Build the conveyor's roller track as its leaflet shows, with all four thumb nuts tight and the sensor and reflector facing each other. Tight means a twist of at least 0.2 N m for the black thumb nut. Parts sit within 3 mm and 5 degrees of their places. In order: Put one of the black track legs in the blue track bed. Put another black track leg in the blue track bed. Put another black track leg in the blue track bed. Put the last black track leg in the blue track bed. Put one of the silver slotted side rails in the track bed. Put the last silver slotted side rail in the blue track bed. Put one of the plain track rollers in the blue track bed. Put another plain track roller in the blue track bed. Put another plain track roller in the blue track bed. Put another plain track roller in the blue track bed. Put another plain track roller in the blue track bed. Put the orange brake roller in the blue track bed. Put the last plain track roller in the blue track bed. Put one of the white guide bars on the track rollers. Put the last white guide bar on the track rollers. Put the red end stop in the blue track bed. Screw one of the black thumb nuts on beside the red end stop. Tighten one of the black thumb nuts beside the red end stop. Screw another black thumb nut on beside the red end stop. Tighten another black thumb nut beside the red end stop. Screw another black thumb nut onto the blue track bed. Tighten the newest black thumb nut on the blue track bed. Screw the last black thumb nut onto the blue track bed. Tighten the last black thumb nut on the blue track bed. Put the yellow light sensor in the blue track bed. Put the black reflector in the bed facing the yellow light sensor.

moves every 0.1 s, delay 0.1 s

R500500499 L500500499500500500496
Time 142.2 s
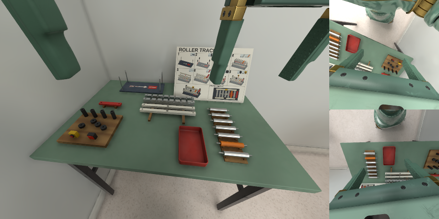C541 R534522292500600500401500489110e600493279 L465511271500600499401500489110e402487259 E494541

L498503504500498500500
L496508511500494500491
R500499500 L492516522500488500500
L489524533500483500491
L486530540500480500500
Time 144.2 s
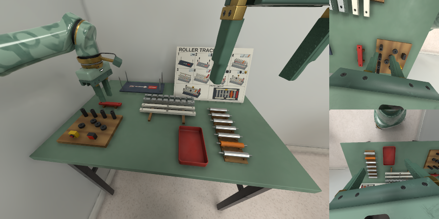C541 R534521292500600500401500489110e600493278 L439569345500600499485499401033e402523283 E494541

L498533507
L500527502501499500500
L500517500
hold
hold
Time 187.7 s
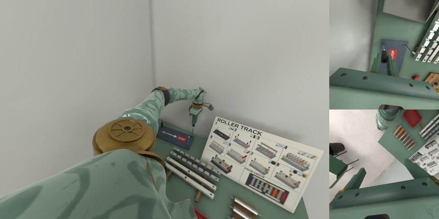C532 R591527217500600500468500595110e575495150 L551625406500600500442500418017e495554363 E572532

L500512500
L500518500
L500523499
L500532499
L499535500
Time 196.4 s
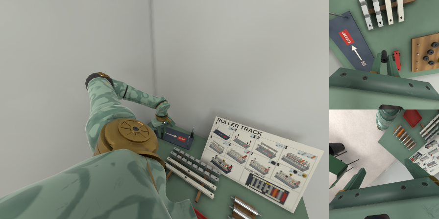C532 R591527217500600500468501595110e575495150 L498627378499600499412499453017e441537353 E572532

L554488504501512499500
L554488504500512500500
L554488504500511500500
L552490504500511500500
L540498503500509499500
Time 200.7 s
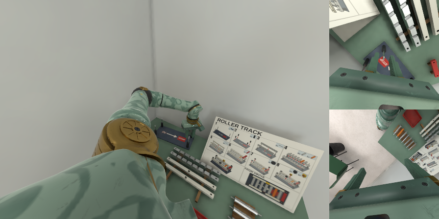C532 R591527217500600500468501595110e575495150 L539631380500600500401500483029e474554364 E572532

L507483455
L508491449
L508493451
L506495461
L504497473
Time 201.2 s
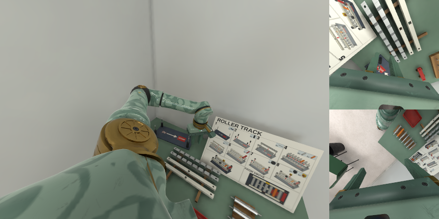C532 R591527217500600500468501595110e575495150 L543623357499600500401499483029e473553364 E572532

L502498486
hold
hold
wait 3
L499500499
hold
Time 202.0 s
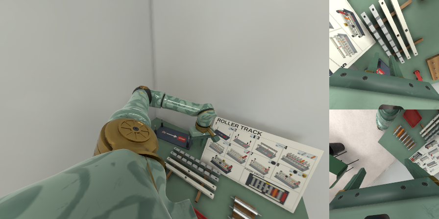C532 R591527217500600500468500595110e575495150 L544623352499600499401499483029e475554364 E572532

L499500500
hold
hold
hold
B497504499
B491510496
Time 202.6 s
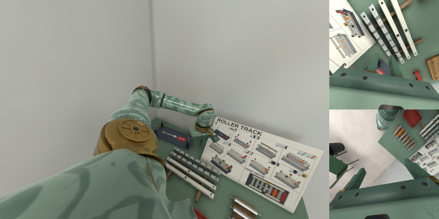C532 R591527217500600500468500595110e575495150 L544623352499600499401499483029e475553364 E572532

L498500501500500499500 B485517493
B480523492
B476527490
B474530488
B473531488
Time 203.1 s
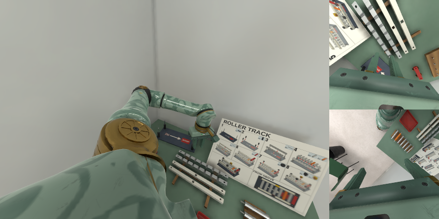C532 R591527217500600500468500595110e578495150 L544623352500600500401500483029e476553363 E572532

B474530489
B476527490
B480522492
B486516494
B492509497
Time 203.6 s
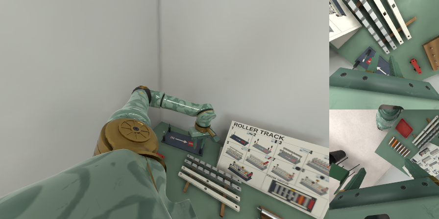C532 R591527217500600499468501595110e577495150 L544623352500600499401500483029e476553363 E572532

hold
hold
hold
hold
hold
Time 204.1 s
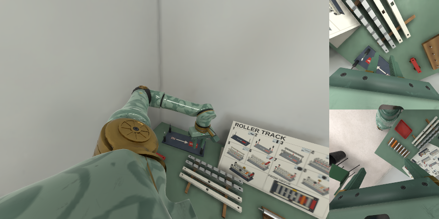C532 R591527217500600500468500595110e575495150 L544623352500600500401500483029e474553364 E572532

L505502497500494500500
L512506493500488500500
L520511489500479500500
L527514485500471500500
L531516483500466500500
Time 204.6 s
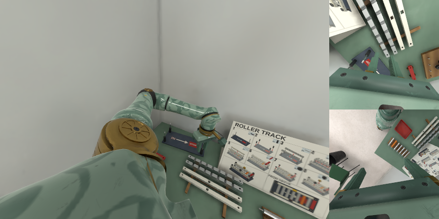C532 R591527217500600500468500595110e575495150 L550627349500600499408499460029e480556364 E572532

L532517481500464500500
L531519482500466499500
L527520485500470499500
L516520491500482500500
L506517497
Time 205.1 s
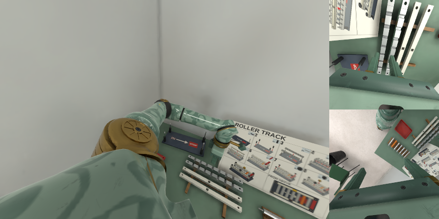C532 R591527217500600500468501595110e575495150 L566637340499600499446499416029e497568360 E572532

L501510500501499499500
L499503500
hold
hold
L500508500
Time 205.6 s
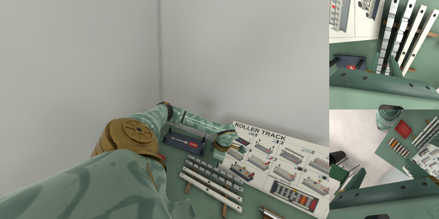C532 R591527217500600500468500595110e575495150 L566641340500600500448500415029e499570359 E572532

L501517500
L501526501
L501530501
L500527500
L500520500
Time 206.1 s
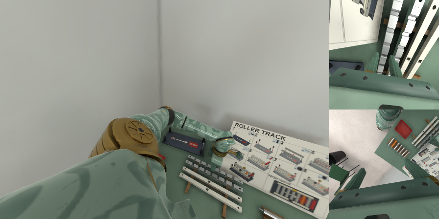C532 R591527217500600500468500595110e575495150 L567652341499600500448500415029e500575356 E572532

L500511500
hold
hold
L499499500500499500471
hold
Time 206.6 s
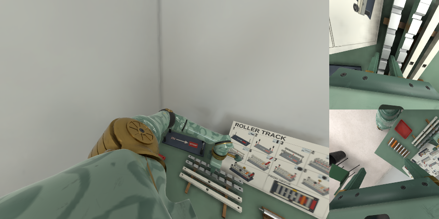C532 R591527217500600500468500595110e575495150 L567656341500600500448500415029e501578355 E572532

L500499500500500500500
hold
hold
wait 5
L500490500
L499479501
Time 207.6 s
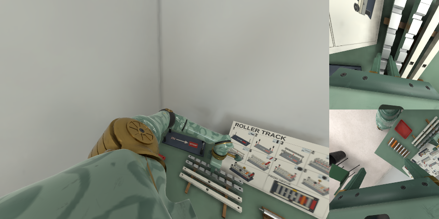C532 R591527217500600500468500595110e575495150 L567656341500600500448500414018e501578355 E572532

L495466506
L489457512500499500500
L480460522500498500500
L472468531500498500500
L468472536499498500500
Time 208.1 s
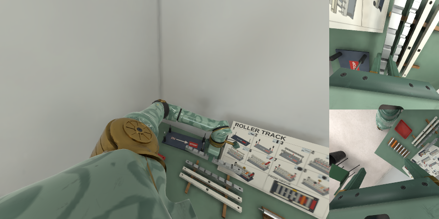C532 R591527217500600500468500595110e575495150 L561638348500600500450500414018e494568360 E572532

L468473538499497501500
L471475540500497501500
L474477543500497500500
L478481547500497500500
L482485550501497500500
